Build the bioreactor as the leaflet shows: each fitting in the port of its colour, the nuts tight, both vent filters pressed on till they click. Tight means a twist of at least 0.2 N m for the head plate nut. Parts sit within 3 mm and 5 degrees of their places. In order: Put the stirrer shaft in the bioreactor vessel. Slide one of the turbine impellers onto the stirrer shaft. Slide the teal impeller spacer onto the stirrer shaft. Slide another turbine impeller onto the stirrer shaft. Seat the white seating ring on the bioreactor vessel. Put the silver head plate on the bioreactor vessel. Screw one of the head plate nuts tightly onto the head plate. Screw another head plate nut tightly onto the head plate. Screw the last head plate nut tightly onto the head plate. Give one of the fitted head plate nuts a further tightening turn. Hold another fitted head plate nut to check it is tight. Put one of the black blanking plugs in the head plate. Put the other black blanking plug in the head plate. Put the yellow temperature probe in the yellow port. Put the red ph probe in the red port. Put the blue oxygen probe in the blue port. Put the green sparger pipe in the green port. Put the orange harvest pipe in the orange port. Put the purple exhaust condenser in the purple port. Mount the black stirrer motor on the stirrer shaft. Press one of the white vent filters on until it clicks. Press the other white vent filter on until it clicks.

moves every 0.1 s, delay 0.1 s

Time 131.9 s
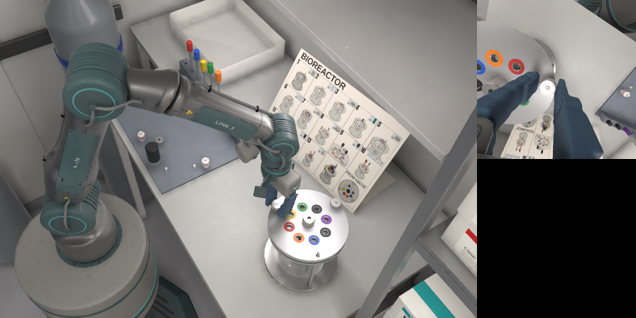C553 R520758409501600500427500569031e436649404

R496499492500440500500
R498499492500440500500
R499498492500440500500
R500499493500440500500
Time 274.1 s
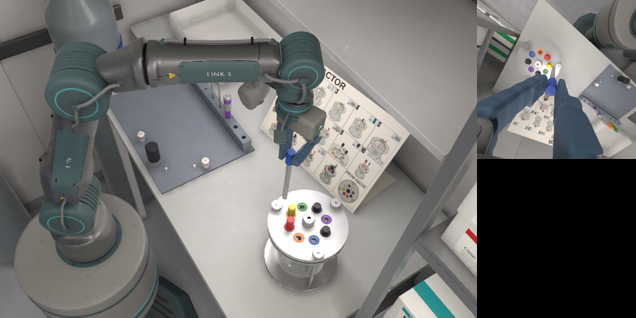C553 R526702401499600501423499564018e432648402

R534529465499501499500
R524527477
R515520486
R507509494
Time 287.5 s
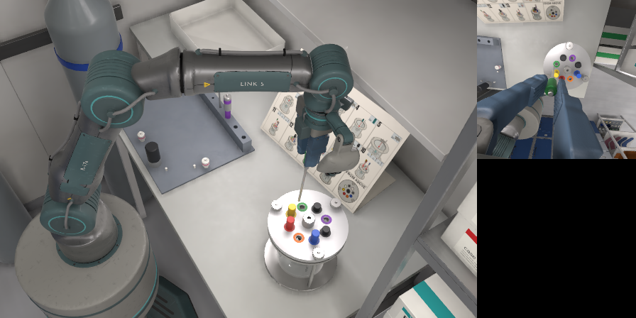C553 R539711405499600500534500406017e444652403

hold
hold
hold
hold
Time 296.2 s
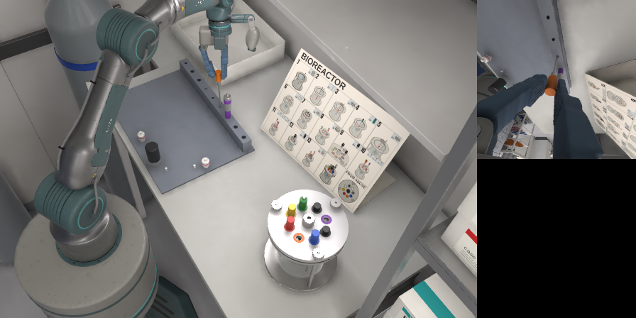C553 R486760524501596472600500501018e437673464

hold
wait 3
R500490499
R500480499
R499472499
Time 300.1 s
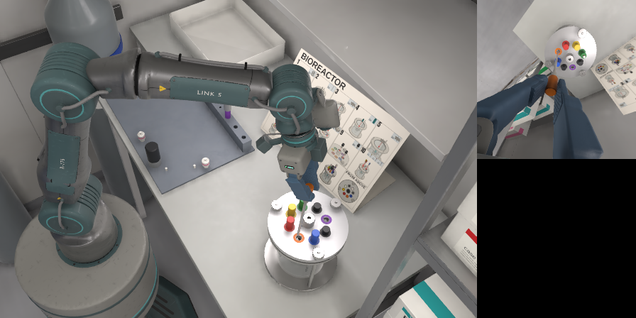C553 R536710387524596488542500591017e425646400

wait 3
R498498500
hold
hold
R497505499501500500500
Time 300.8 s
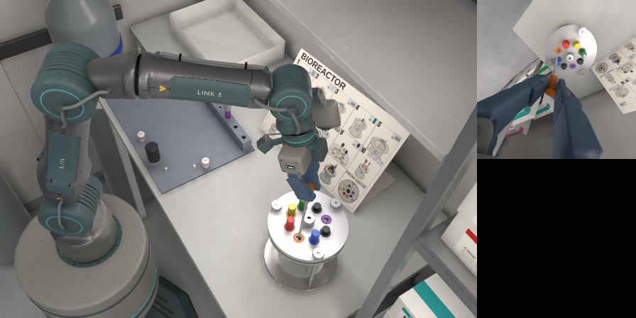C553 R537710387525596488542500591017e426646400

R496511498
R497514498501500499500
R498512499
R498514500
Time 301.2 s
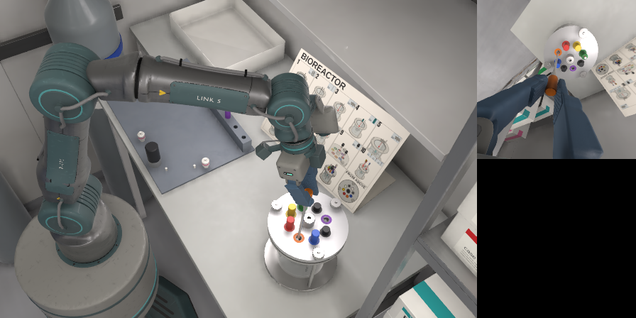C553 R536714387525596489542499591017e425645400

R498518500
R498525500
R498531500
R498536500
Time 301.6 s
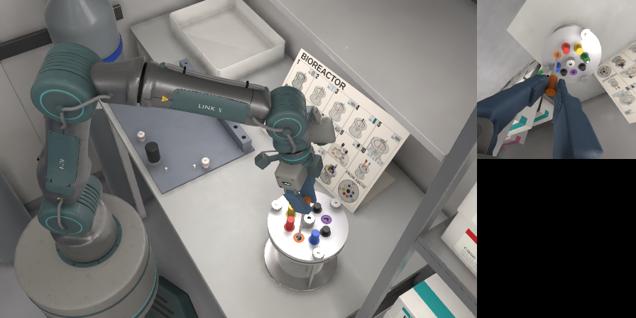C553 R536723387525596489542499591017e426646400

R498537500
R498536500
R498535500
R498533500
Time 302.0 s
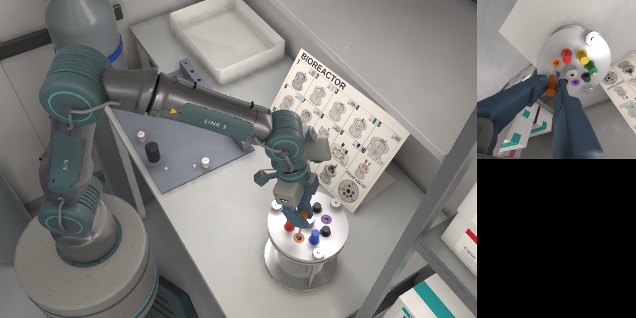C553 R536739387525596489543499590017e429647400

R499530500
R499524500
R498520500
R498515500
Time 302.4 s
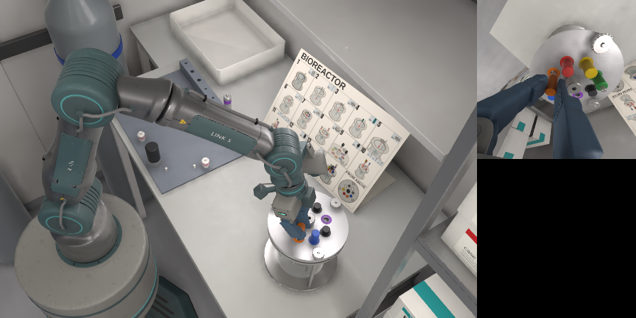C553 R536751387525596489543499590017e433648400

R498511500
R498505500
hold
hold
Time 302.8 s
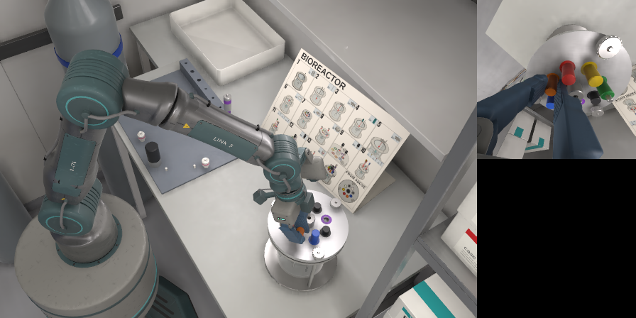C553 R536755387526596489543499590017e435649400

R498499500500499501516
hold
R498499500500500500500
hold
R499497500
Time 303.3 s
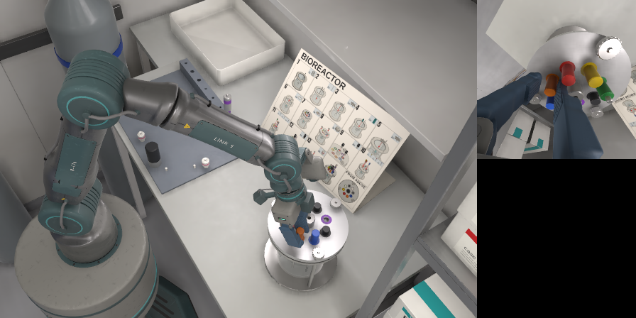C553 R536755387525596489542499591033e436649400

R499489500
R499480502
R498472505
R495471510
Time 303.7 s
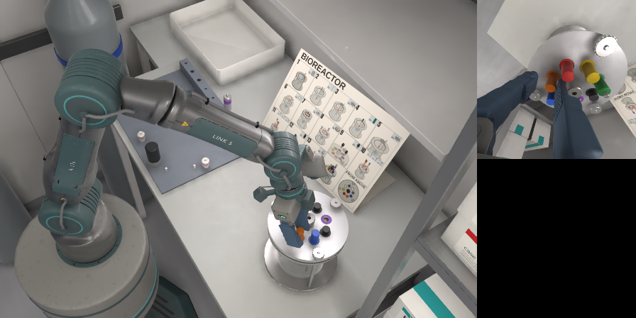C553 R536752387525596489542499591033e434648400

R489478525501498501500
R483488542501496501500
R479498556501495502500
R476504561501494503500
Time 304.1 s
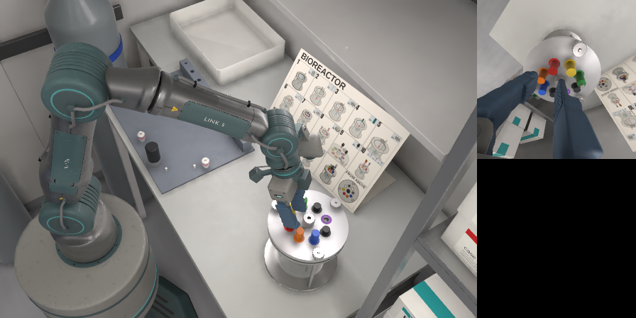C553 R533743397525596490540499592033e428646402

R476507563501493503500
R475508564501493503500
R475508564502493503500
R475508564502493503500
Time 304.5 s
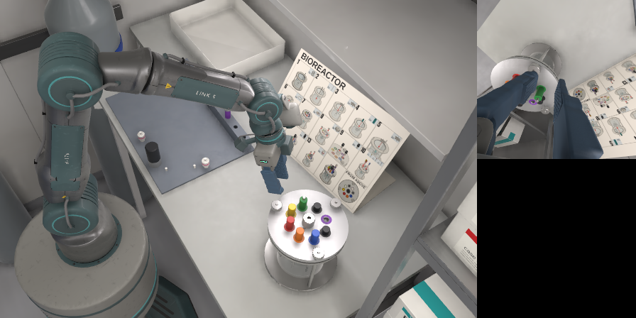C553 R524746422522597492532500595033e424645408

R476509564502493503500
R476509564501493503500
R476510564501493503500
R475510564502493503500
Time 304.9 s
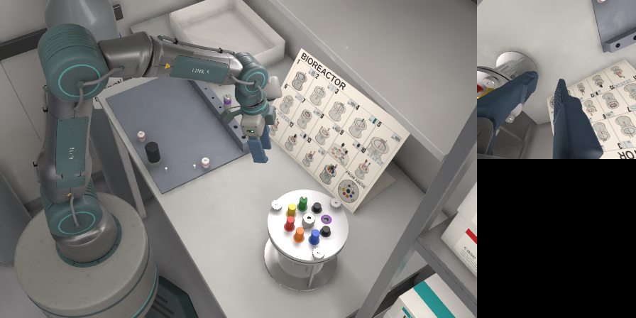C553 R515749448519598495523500597033e425646414

R475510564502493503500
R476510564502493503500
R476511564501492503500
R476511564501492503500
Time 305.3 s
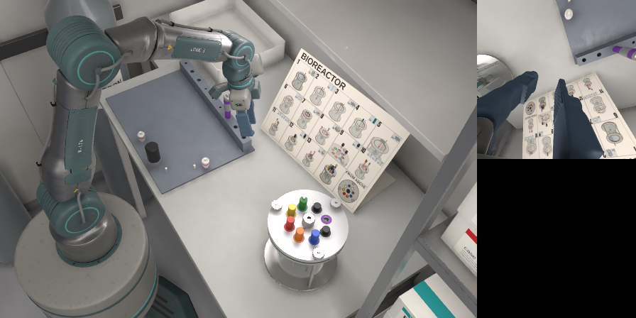C553 R506754474516599497513500599033e427649424

R475511564501493503500
R475511563501494503500
R477511558501494503500
R480510552501495502500
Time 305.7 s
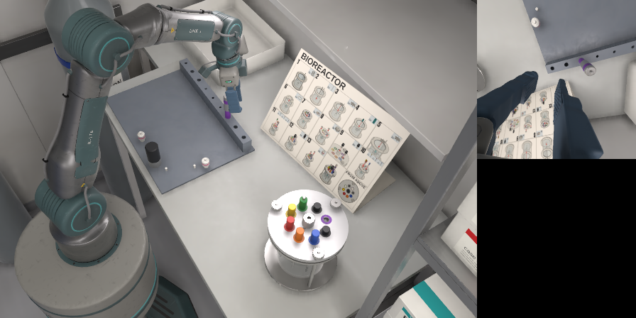C553 R497758500512599498504501600033e431654437

R485507539
R490504526
R495501511
R498500503
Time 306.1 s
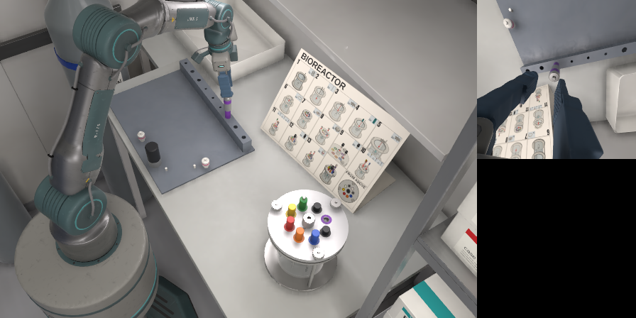C553 R491762517511599499499501600033e432659447

hold
hold
hold
hold
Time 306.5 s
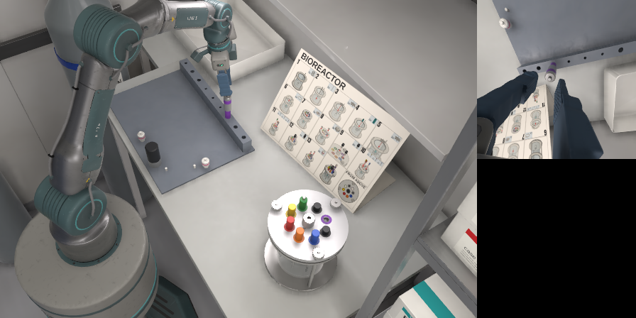C553 R490762518511599500499500600033e432659447

R500499498
hold
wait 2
R500507499
R501516499
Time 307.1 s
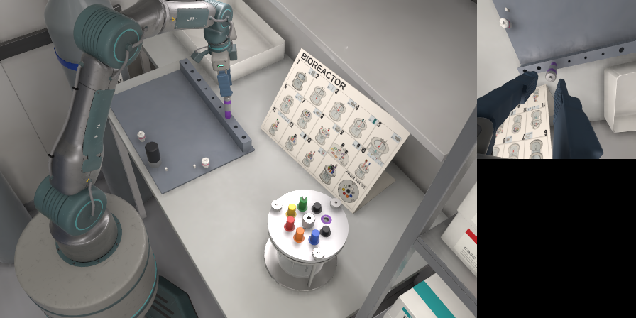C553 R491762517511599500499500600033e432659447

R501525499
R500526499501499500500
R499522499
R499515499
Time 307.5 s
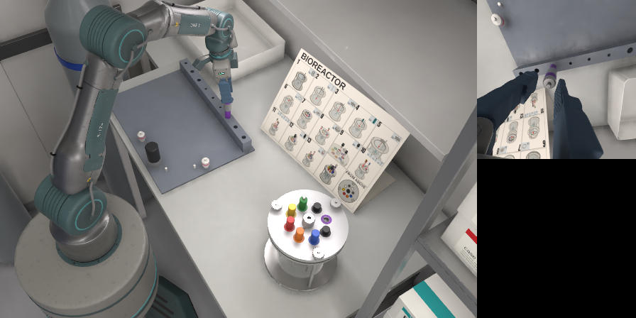C553 R491771517510599500499500600033e434661450

R499506499
hold
hold
R499499499
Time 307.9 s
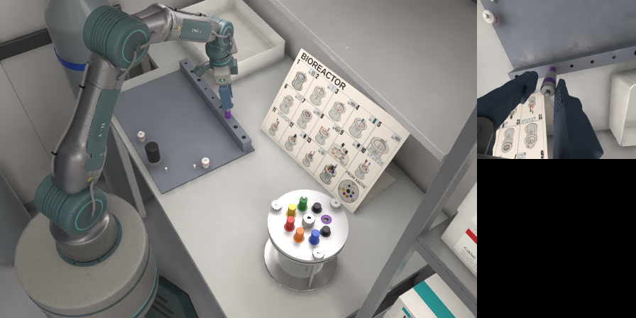C553 R491775517511599500498500600033e435662451

hold
R499499499500500500478
hold
hold
hold
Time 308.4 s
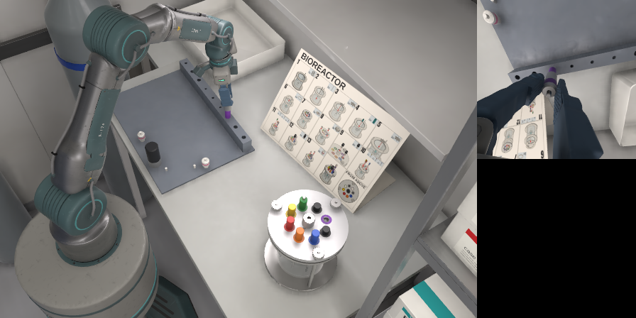C553 R491775517510599500498500600023e435662451

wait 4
R500489500
R500480499
R500476497
R501478491
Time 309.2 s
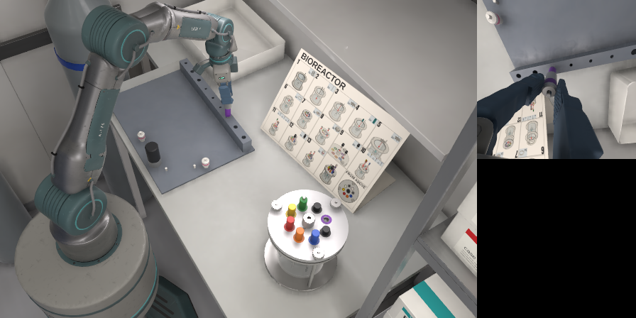C553 R491772517510599500498500600023e434661450

R504479478
R507477463500499500500
R511475448500498500500
R513473439499496500500
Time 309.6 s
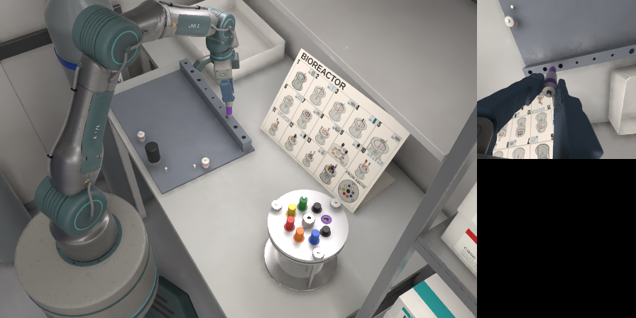C553 R493764509511599501498499600023e432656442

R515472435499495501500
R517472435499495501500
R520471436499495500500
R521470437499496500500
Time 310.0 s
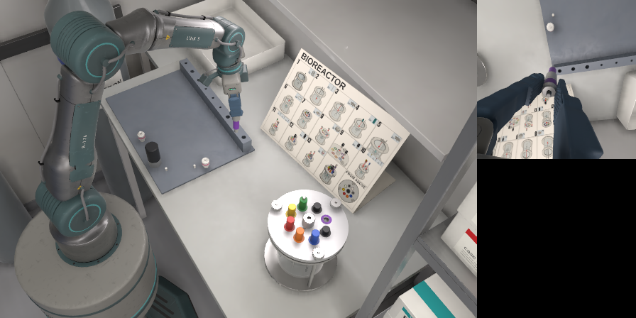C553 R498753484510599502491499600023e427649426

R522469437499496500500
R523470438499495500500
R524470438498495500500
R525469439498495500500
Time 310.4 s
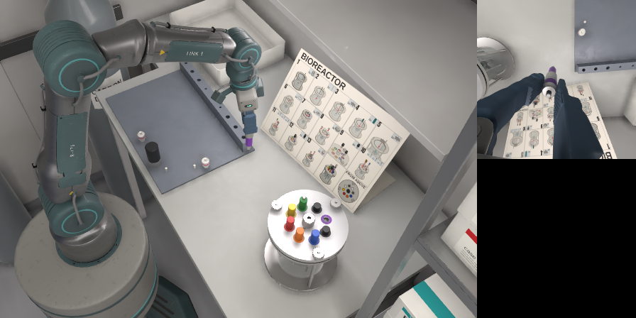C553 R507742459510599503485498599023e422646414

R526468439499495499500
R526469440499495499500
R527470440499495500500
R529471440499495500500
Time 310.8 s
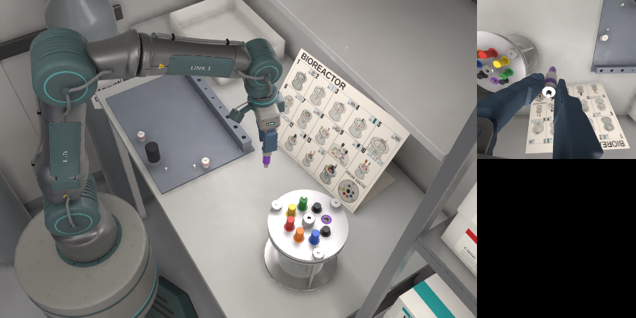C553 R518730435510599504478499597023e422645408

R533475440499495500500
R535479441499496500500
R540490448499496500500
R544502456499496499500
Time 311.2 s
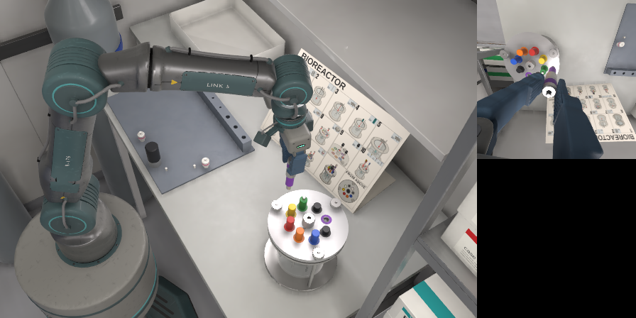C553 R530720411509599504471498596023e430647403

R543518474499496499500
R538528491499497499500
R526529503
R516521507
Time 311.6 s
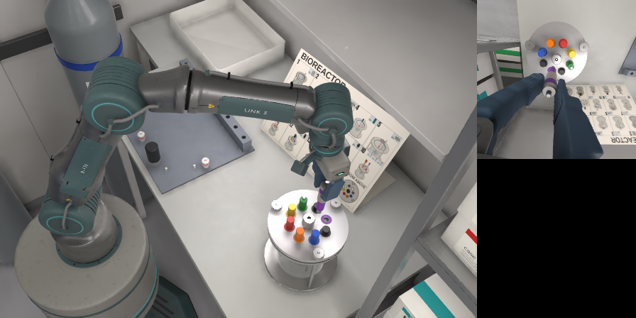C553 R547725399509600504466499594023e446654400

R506510505
hold
hold
hold
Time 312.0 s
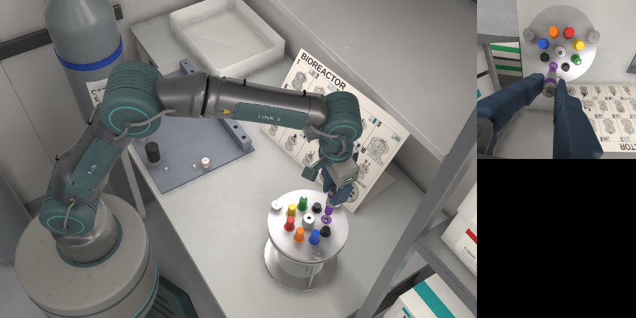C553 R552731401509599504466500594023e451656401

hold
R499499500
hold
R498498501
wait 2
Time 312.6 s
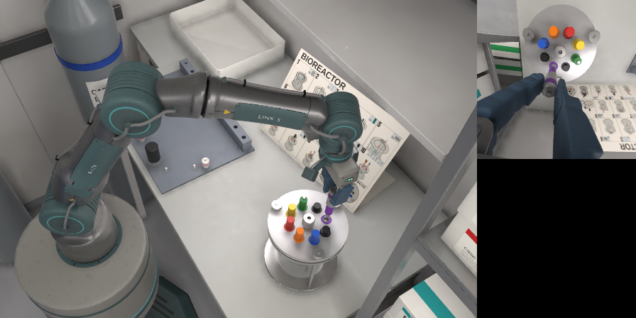C553 R552732401510599504466500594023e451656401

hold
R498505498501500500500
R498512498502500500500
R498515498
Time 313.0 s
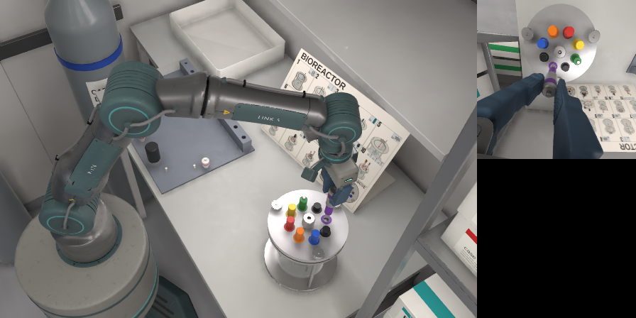C553 R552733401510599505466499594023e451656401

R498512499
R498511500
R498511500
R498507500
